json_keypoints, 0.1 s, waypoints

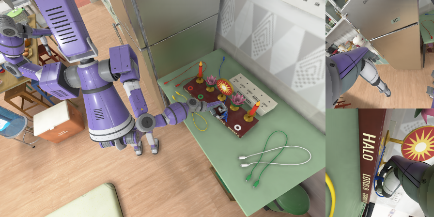R -148 -700 50, -68 -62 -39, 65 -76 6, 3, tips 18 33 107, 19 57 109, 6 45 62, -10 43 55. L 267 217 429, 0 0 -100, -82 57 0, 96, tips 15 12 123, 21 -106 124, 4 -106 125, -13 -107 122. Base. Camera -556 -434 924, 51 11 -85, -8 -98 -17
{"right": {"points": [-66.2, -626.1, 97.7, -155.3, -691.6, 49.8, -140.5, -708.8, 51.2], "thumb": [17.6, 33.5, 106.7], "index": [18.7, 57.0, 108.7], "middle": [6.3, 45.4, 62.2], "ring": [-10.1, 43.0, 55.5]}, "left": {"points": [266.9, 218.0, 549.2, 219.6, 250.6, 429.0, 314.9, 184.4, 429.5], "thumb": [15.1, 12.1, 123.1], "index": [21.1, -105.7, 124.2], "middle": [4.0, -106.2, 125.3], "ring": [-12.5, -106.9, 121.5]}, "base": [0.0, 0.0, 0.000]}

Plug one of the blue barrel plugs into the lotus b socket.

{"right": {"points": [-66.4, -626.0, 96.2, -156.8, -690.1, 48.2, -138.6, -711.2, 50.0], "thumb": [17.4, 28.4, 105.8], "index": [18.0, 62.5, 107.7], "middle": [6.3, 45.1, 62.5], "ring": [-10.1, 42.5, 55.8]}, "left": {"points": [267.0, 217.8, 548.7, 219.6, 250.6, 428.6, 314.9, 184.4, 428.9]}, "base": [0.2, 0.2, 0.001]}
